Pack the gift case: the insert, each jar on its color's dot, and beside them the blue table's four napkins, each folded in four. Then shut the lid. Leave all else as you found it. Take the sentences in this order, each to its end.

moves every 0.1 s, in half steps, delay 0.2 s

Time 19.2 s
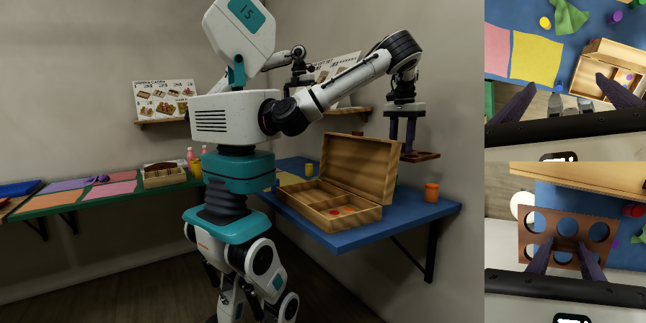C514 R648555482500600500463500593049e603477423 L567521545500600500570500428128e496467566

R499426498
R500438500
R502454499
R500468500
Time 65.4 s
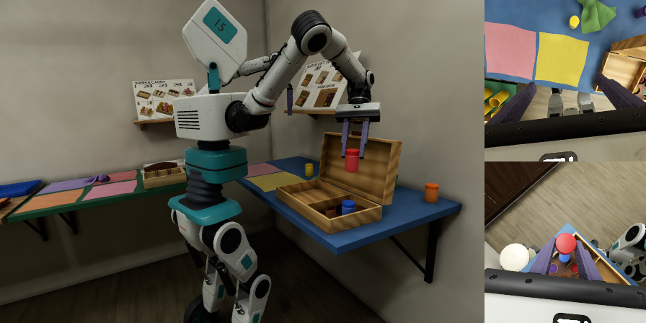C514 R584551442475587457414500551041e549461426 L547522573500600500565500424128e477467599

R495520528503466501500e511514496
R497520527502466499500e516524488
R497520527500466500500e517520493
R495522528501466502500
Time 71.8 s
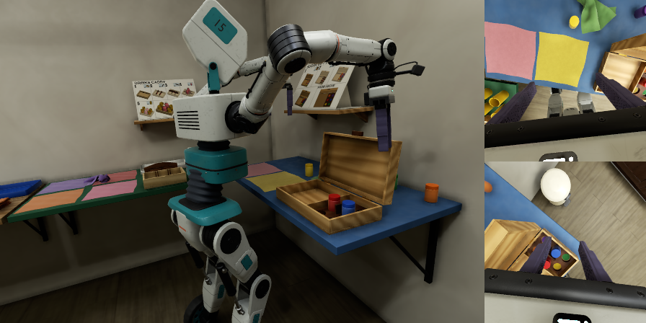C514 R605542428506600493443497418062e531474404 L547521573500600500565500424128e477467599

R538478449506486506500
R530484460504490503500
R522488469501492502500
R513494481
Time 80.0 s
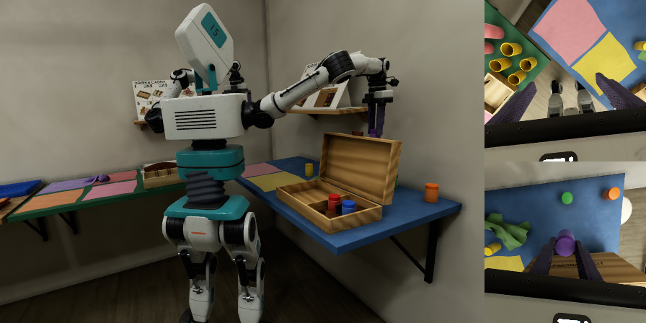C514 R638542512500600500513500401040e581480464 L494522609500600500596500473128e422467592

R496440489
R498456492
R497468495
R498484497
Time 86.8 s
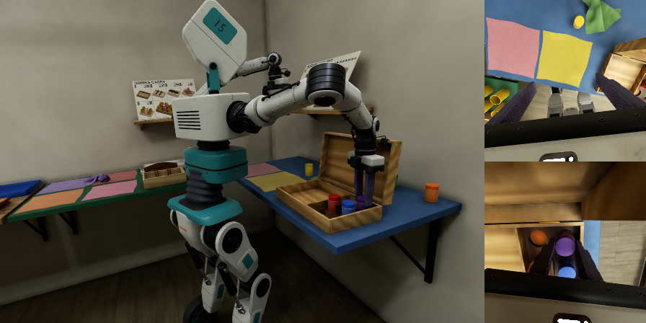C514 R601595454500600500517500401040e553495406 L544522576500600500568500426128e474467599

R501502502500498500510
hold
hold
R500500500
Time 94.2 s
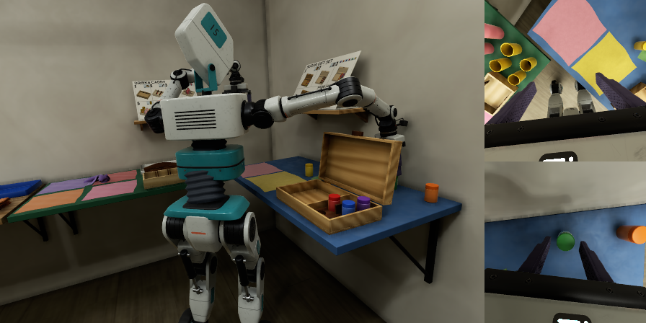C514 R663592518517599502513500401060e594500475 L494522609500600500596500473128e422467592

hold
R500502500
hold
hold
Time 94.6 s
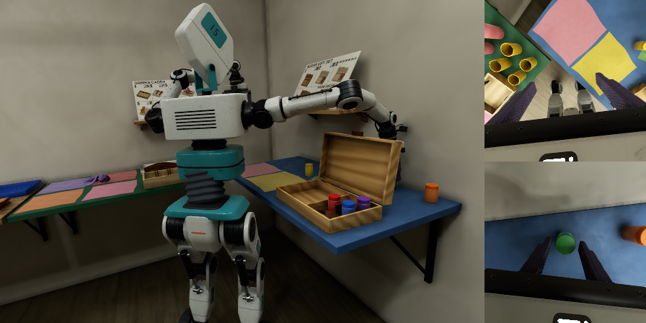C514 R663597518517599502513500401058e594502476 L494522609500600500596500473128e422467592

R500500500500500500460
R500500500500500500460
R500500500500500500460
hold
R500500500500500500460
R500500500500500500490
R500500500500500500490
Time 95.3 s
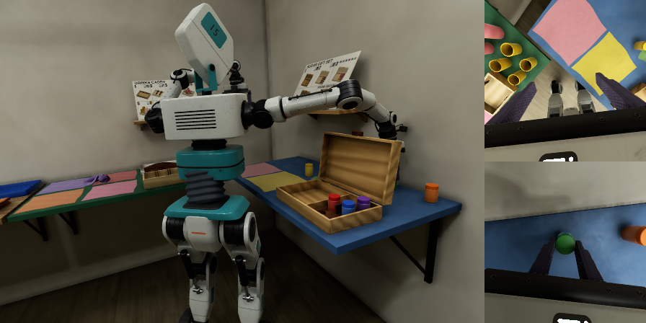C514 R663597518517599502513500401040e594502476 L494522609500600500596500473128e422467592

R500500500500500500490
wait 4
R500488500
R500474500
R500458500
R497444499
R492430498
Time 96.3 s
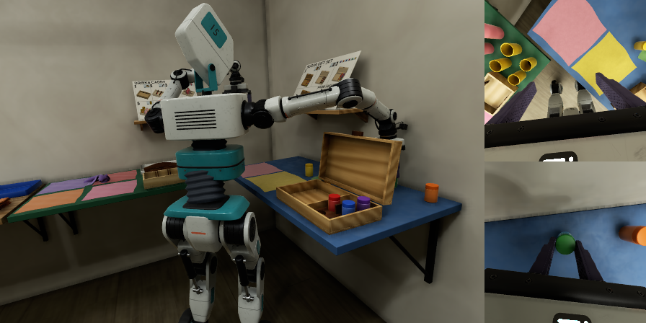C514 R663593518517599502513500401040e594501476 L494522609500600500596500473128e422467592

R485422494
R483418494
R482416492
R480418493
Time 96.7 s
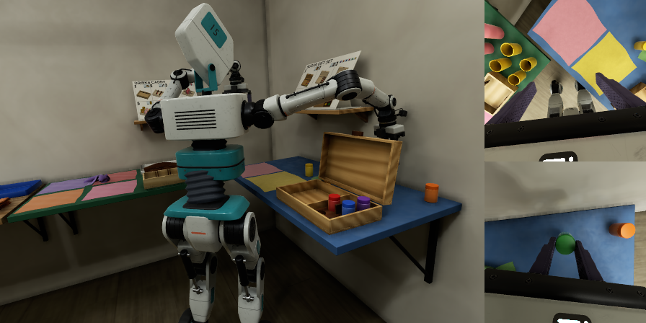C514 R661578517517598502513500401040e591494472 L494522609500600500596500473128e422467592

R480418493
R480418493
R482418492
R482418492
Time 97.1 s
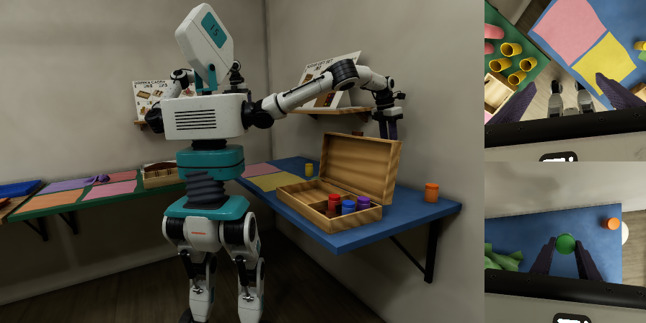C514 R656559516517598502513500401040e586486468 L494522609500600500596500473128e422467592

R482418492
R480418493
R482420492
R484430493
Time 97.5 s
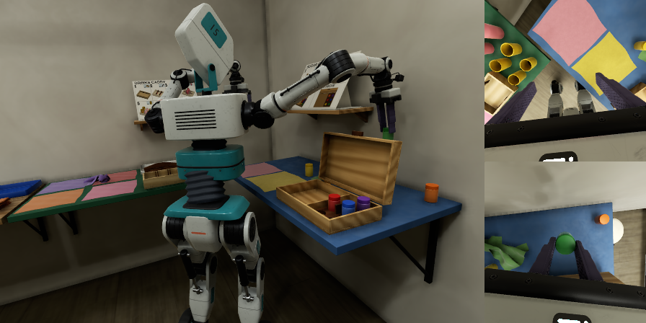C514 R652541514517598502513500401040e582479466 L494522609500600500596500473128e422467592

R486444496
R491458496
R494470497
R497484499
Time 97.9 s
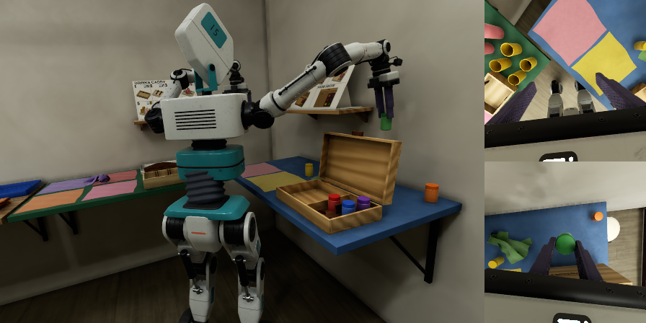C514 R649527513517598502513500401040e579474466 L494522609500600500596500473128e422467592

R498494501
hold
hold
B500500499
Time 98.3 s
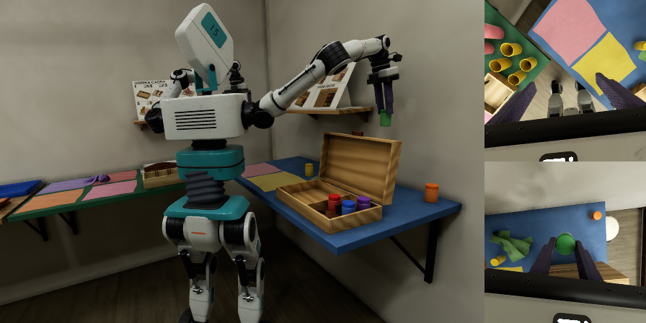C514 R648524512517599502513500401040e578473467 L494522609500600500596500473128e422467592

B500500494
B500500486
B500500475
R501500497 L502500499 B500500465
B500500455
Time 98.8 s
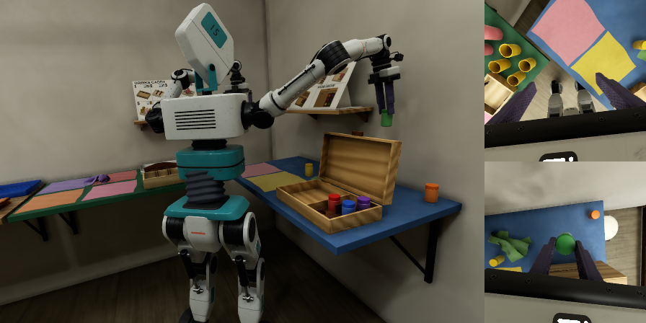C514 R648524509517599502511500401040e577473464 L496522609500600500596500471128e424467593

R501500497 B500500447
R501498497 B500500439
L501500497 B500500433
R499500498 B500500428
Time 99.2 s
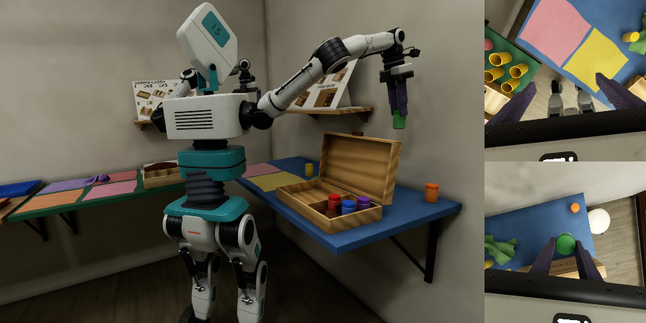C514 R647524484517599500498500400040e571473449 L509522603500600500591500459128e436467597

R499500498 B500500425
B500500422
B500500421
B500500422
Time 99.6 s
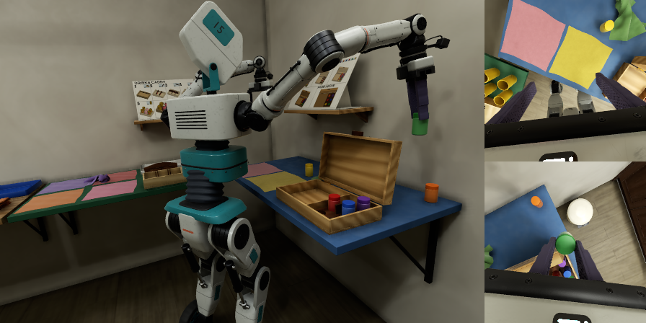C514 R638524444517599496477500403040e556473426 L530522590500600500580500440128e456467600

B500500424
B500500427
B500500432
B500500438
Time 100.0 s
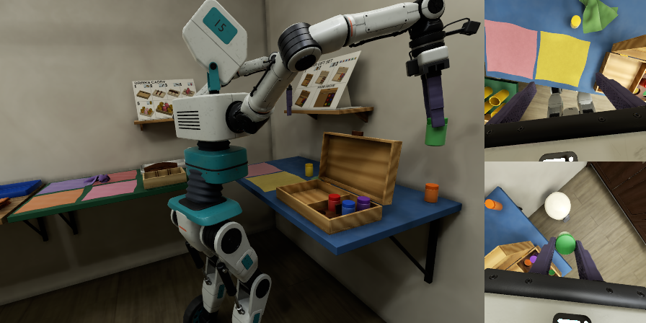C514 R619524403515599492454500411040e535473406 L548522571500600500564500423128e479467598

B500500445
B500500453
L501500502 B500500462
R501498502 B500500472
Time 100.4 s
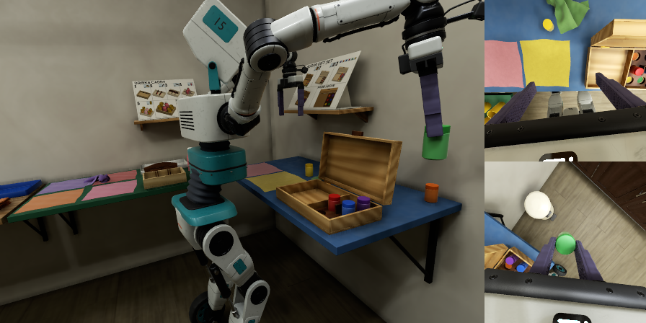C514 R596524374514599490438500422040e514473393 L559522553500600500548500412128e497467593

R502498503 L499500503 B500500482
B500500492
R502500503 L499500503
hold
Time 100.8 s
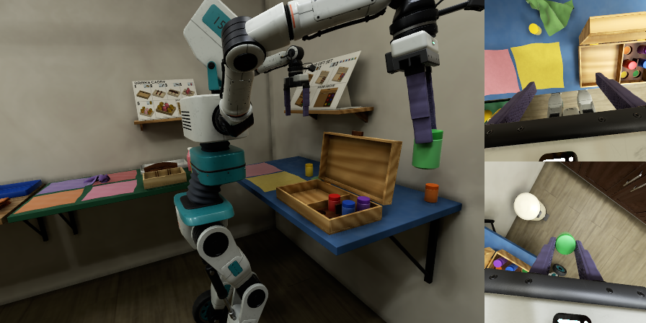C514 R584524363513599488431500428040e504473389 L563522544500600500540500408128e505467589

hold
hold
R498504513500496500500
R497510527500490500500
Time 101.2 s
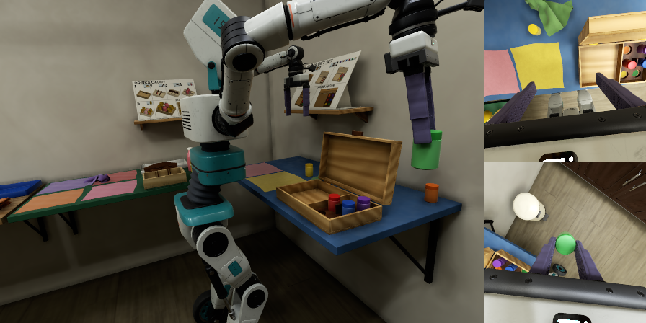C514 R584524363512599488431500428040e504473389 L563522544500600500540500408128e505467589

R493516541500486500500
R491524553500480500500
R488530569500474500500
R486534581502472499500
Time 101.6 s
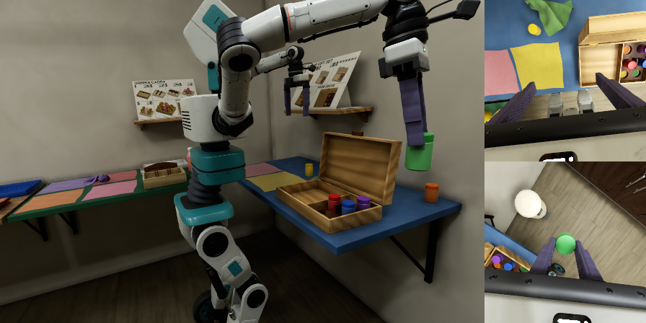C514 R583526368513598489436500424040e501473388 L563522544500600500539500408128e505467589

R485536587503470501500
R486536588501468502500
R487538587501468502500
R486538586503468501500
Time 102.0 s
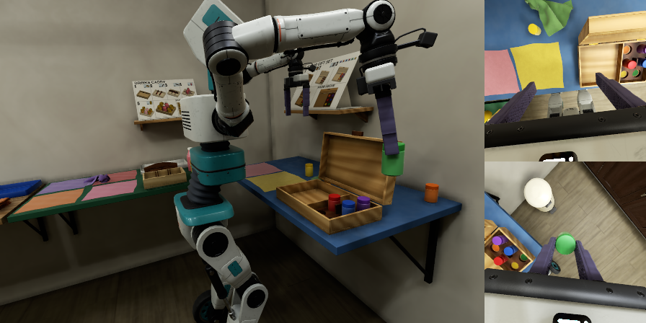C514 R580534385516598491453500412040e495475387 L563522544500600500539500408128e505467589

R486538586503470501500e500508496
R485536587500470500500e505504497
R486536588500468500500e511508496
R487538587503468501500
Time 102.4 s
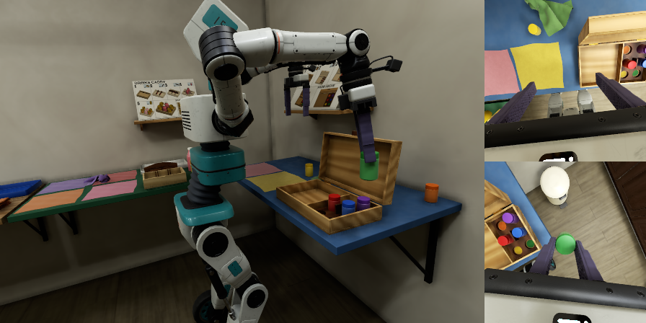C514 R577542404517598495475500403040e494477386 L563522544500600500539500408128e505467589

R486538586503470501500
R485538584502470499500
R486540581502470499500
R485546575501472502500
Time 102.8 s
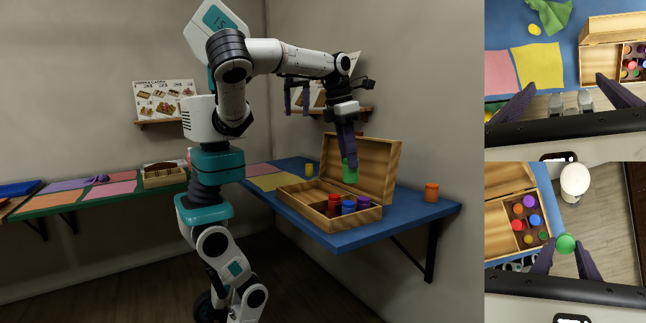C514 R574551423517599499498500400040e498479385 L563522544500600500539500408128e505467589

R487562558501482502500
R490576540
R491586525502500499500
R494588517
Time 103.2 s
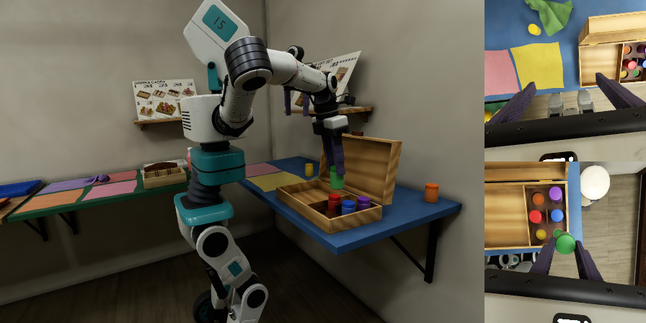C514 R571562438517599502518499402040e508484384 L563522544500600500539500408128e505467589

R496578509
R497564504
R500546500
R499532498
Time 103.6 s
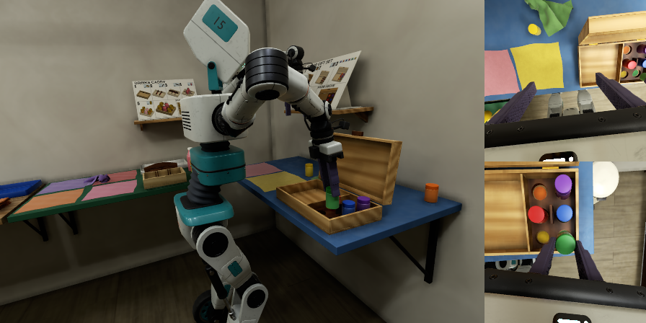C514 R570581443517599503518500402040e516489383 L563522544500600500539500408128e505467589

R499516498
hold
hold
hold
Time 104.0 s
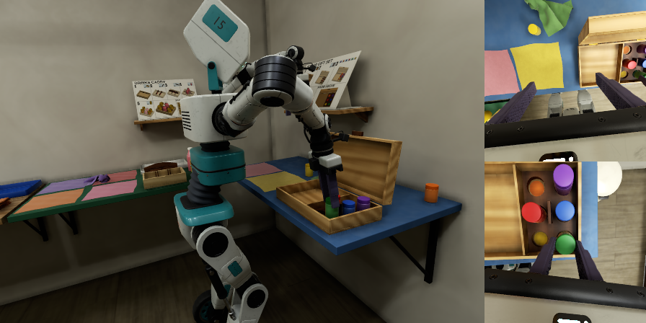C514 R569589443517599503518500402040e519492383 L563522544500600500539500408128e505467589

R500500500
R500504500
R500508500
R500508500
R500508500
R500510500
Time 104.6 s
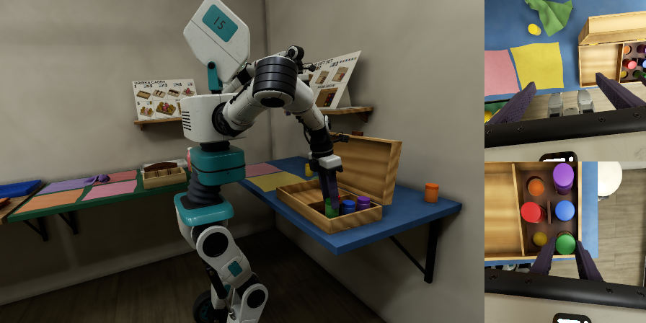C514 R569590442517598503518500402040e520493383 L563522544500600500539500408128e505467589

R500510500
R500510500
R500512500
R500510500
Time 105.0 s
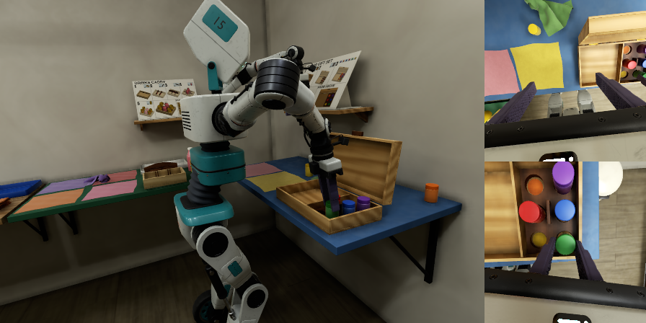C514 R569592442517598503518500402040e520494383 L563522544500600500539500408128e505467589

R500508500
R498506501
R500506500
hold
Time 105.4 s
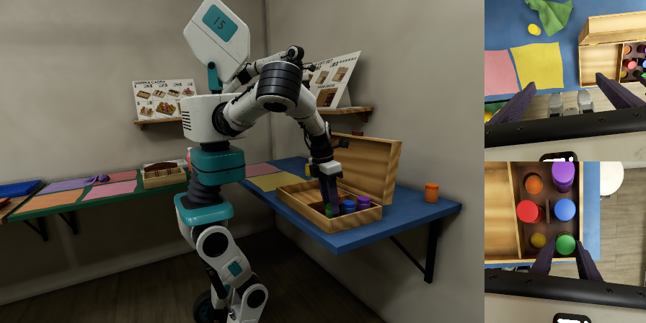C514 R570594442517599503518500402040e521495383 L563522544500600500539500408128e505467589

hold
R500502500500500500510
hold
hold
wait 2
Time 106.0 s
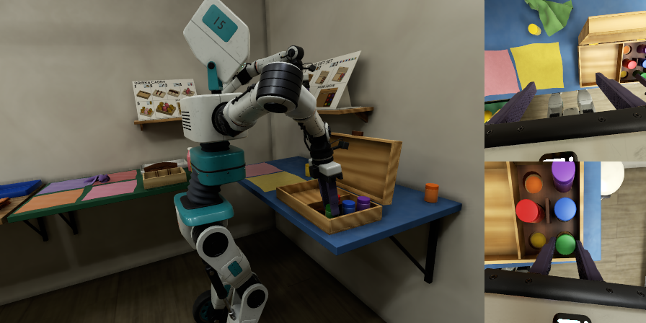C514 R569595443517598503517500402040e522496383 L563522544500600500539500408128e505467589

hold
hold
hold
R500486500
R500470500500500500503
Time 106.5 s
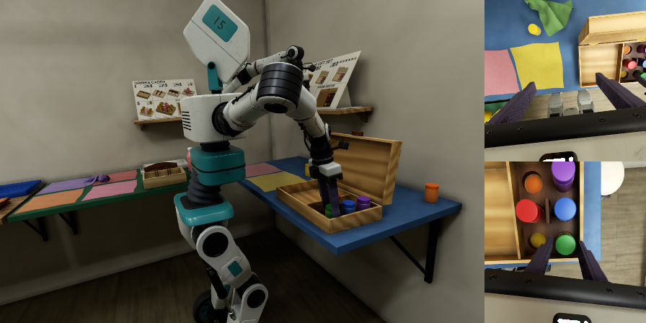C514 R569595443517599503517500402050e522496383 L563522544500600500539500408128e505467589

R500454500
R502442495500502500504
R505432476499508498500
R507428459499518498503
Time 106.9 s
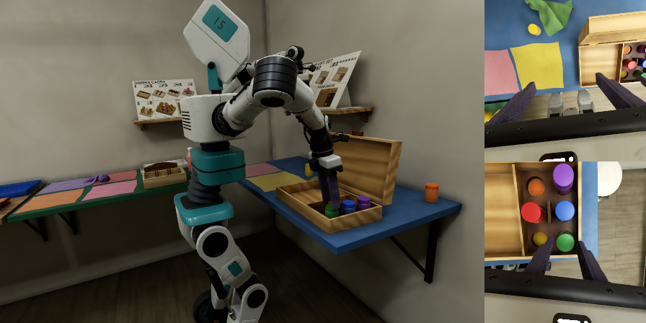C514 R569587442517598503517500402050e519492383 L563522544500600500539500408128e505467589

R510430444498526497500
R513434433500530496500
R514436428500532496500
R514434428498532497500
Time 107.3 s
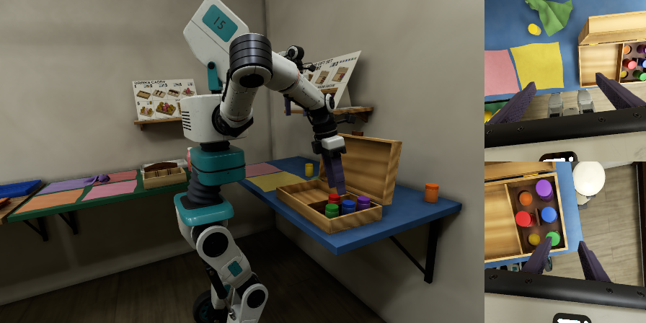C514 R571572433520598499502499400056e508482385 L563522544500600500539500408128e505467589

R512436427498532497500
R514436428497532495503
R512442424497532495500
R513448421498530497500
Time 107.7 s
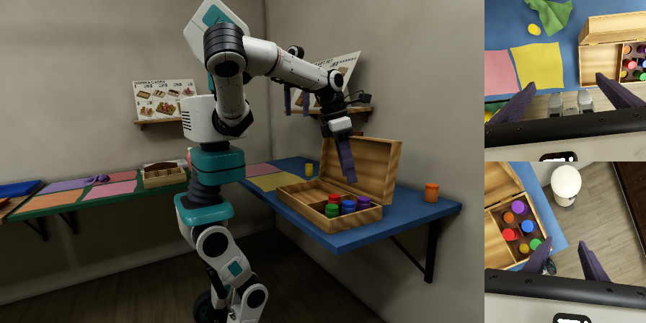C514 R574558417522597494478499402056e495475387 L563522544500600500539500408128e505467589

R515458416498524497500
R517466412498520497500
R515472409498520497500
R516476406496520497500
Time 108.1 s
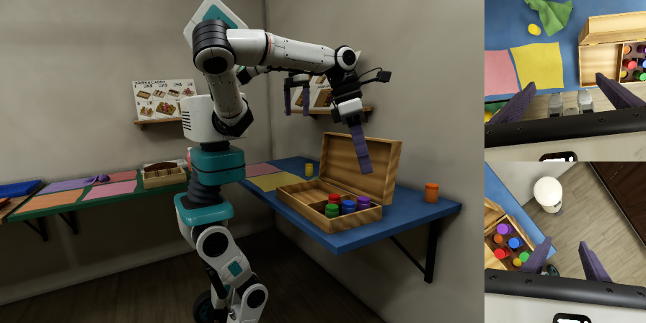C514 R578547399524596489459499409059e490473388 L563522544500600500539500408128e505467589

R516476406496518497500
R516476406498518497503
R516476406498520497500
R515478409497518499500
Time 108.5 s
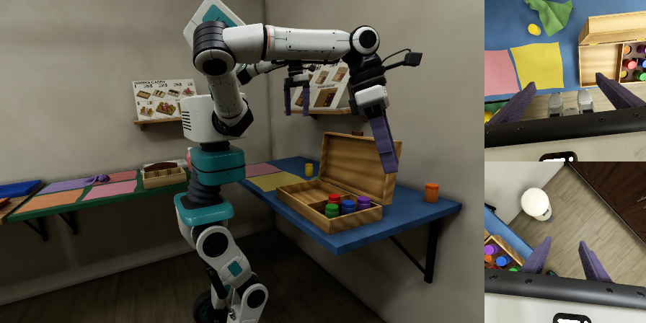C514 R581541379524596484446500416059e490474388 L563522544500600500539500408128e505467589

R515480420496516497500
R511482434498514497500
R507486450499510498500
R506490467497506499500
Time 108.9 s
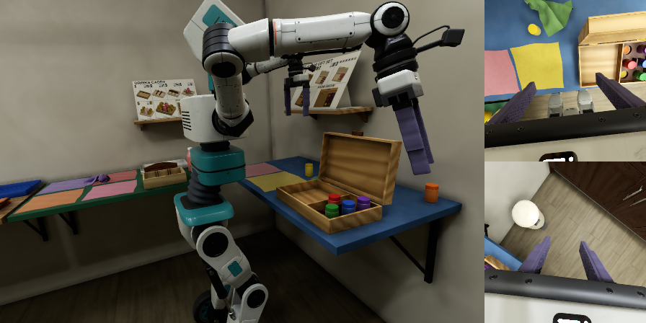C514 R584536360523595481435500424062e494475387 L563522544500600500539500408128e505467589

R505496484497504499500
R502498495
hold
hold
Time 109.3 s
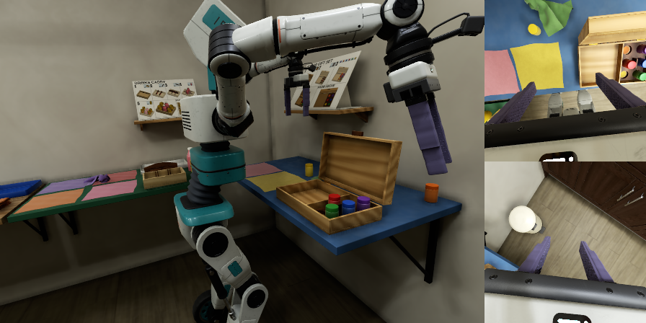C514 R585535354522595479432500427062e497476386 L563522544500600500539500408128e505467589

B500500501
B500500506
B500500516
B500500527
R502500503 L499500503 B500500538
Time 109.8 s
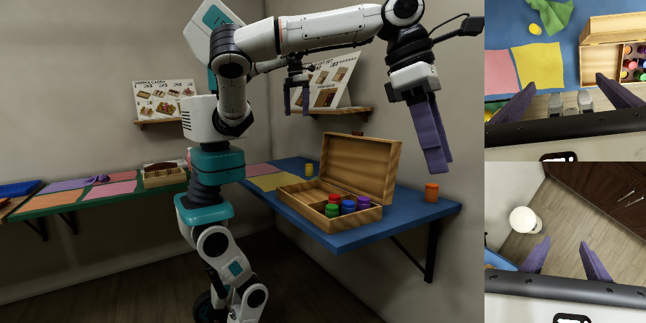C514 R587535355523595479433500426062e498476387 L563522545500600500541500409128e504467589

B500500548
B500500556
R501498502 L501500502 B500500563
B500500569
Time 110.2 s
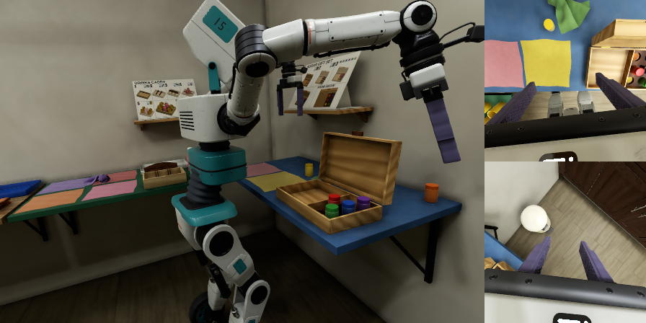C514 R605535373525595482443500418062e511476392 L557522558500600500552500414128e494467594

R501500502 B500500574
L498500501 B500500577
B500500578
B500500577
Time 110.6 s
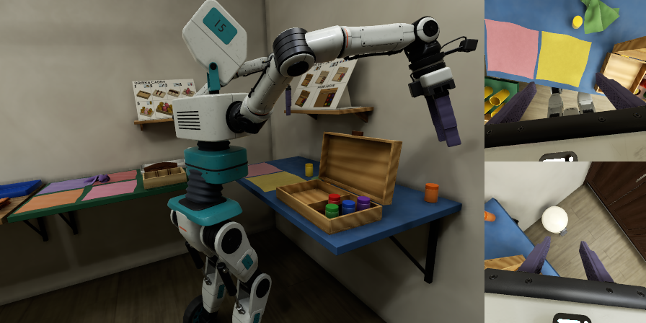C514 R630535407528595488462500408062e533476405 L543522577500600500569500428128e475467599

R500500500 B500500574
B500500570
B500500565
B500500558
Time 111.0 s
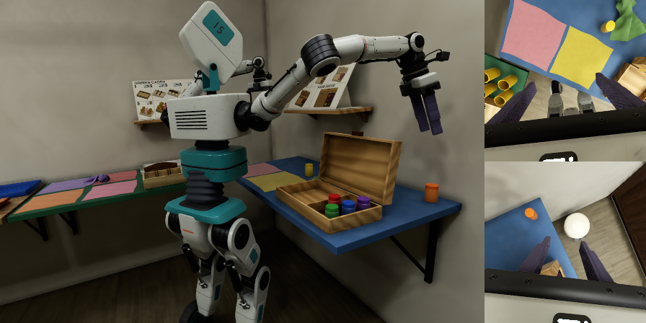C514 R648535449530595495484500401062e555476425 L524522595500600500584500445128e452467600

B500500549
R501500497 L502500499 B500500539
B500500529
R501500497 B500500518
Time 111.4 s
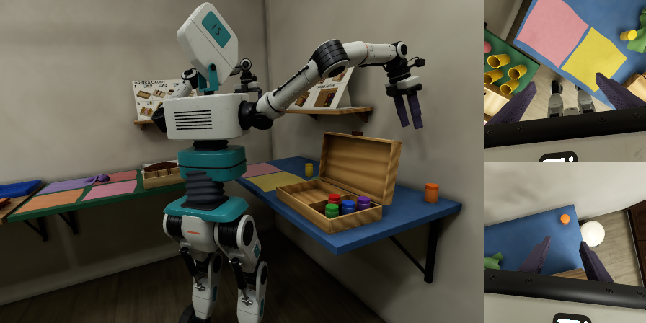C514 R654535481531595500501500400062e568476443 L508522604500600500592500460128e435467597

R501500497 B500500508
R500500496 L502500499
hold
hold
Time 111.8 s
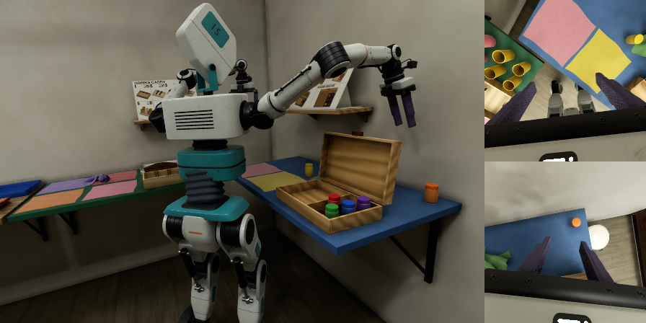C514 R655535490531595501505500400062e571476449 L503522606500600500594500465128e430467595

L500500500
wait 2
R503508498
R509518495
R515528494
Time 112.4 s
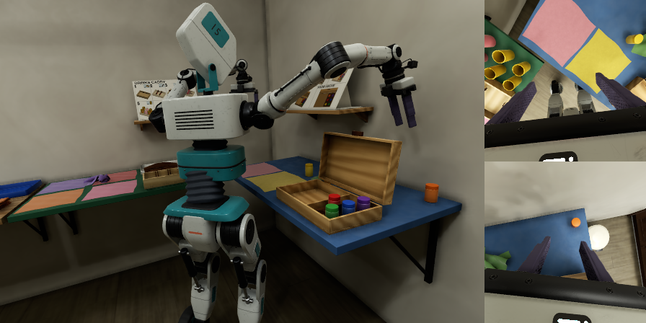C514 R655535489531595502505500400062e571476449 L503522606500600500593500464128e430467595

R518538492
R524548489
R529554486
R535566485
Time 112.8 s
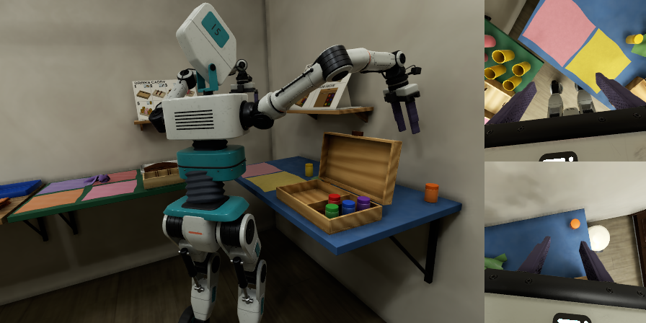C514 R659542488530595502506500400062e573479449 L503522606500600500593500464128e430467595

R539574483
R540578482
R540576482
R540576482
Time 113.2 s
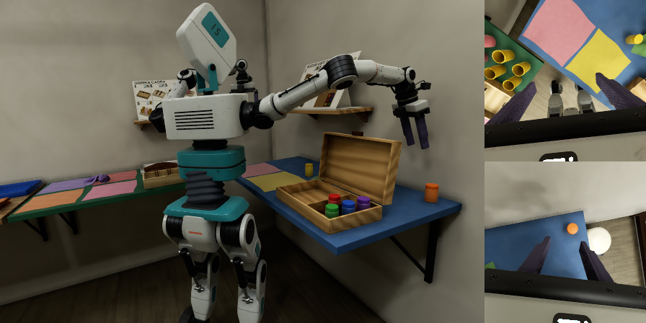C514 R667557484530595502506500400062e578485451 L503522606500600500593500464128e430467595

R539576483499502498500
R534578483
R527578487
R517572493
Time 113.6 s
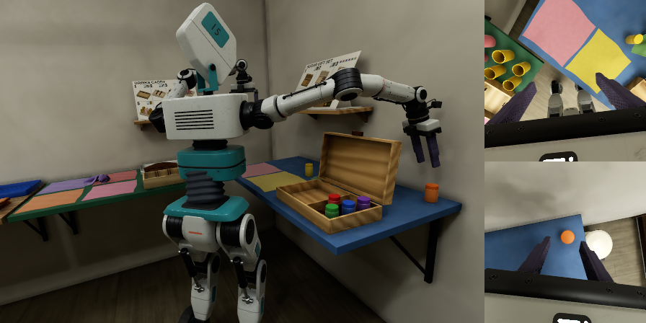C514 R675574481530595502505500400062e584494455 L503522606500600500593500464128e430467595

R505566497499500498496
R500556500
R500546500
R502534499
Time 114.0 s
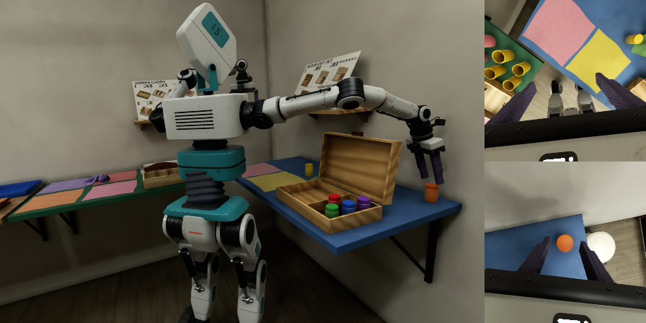C514 R678590479531595501505500400062e588501458 L503522606500600500593500464128e430467595

R500524500
R497512499
hold
hold
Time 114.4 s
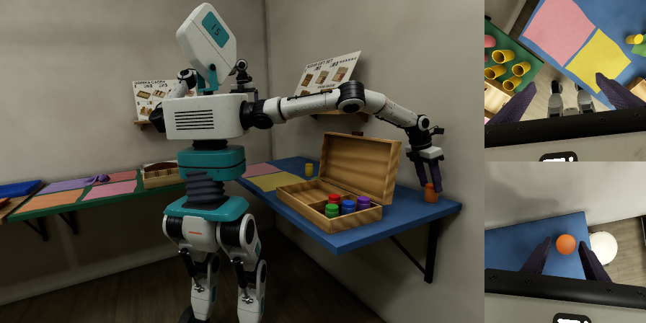C514 R678596479531595501505500400058e590504460 L504522606500600500593500464128e430467595

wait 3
R500500500500500500460
R500500500500500500460
R500500500500500500460
hold
R501500502500500500460
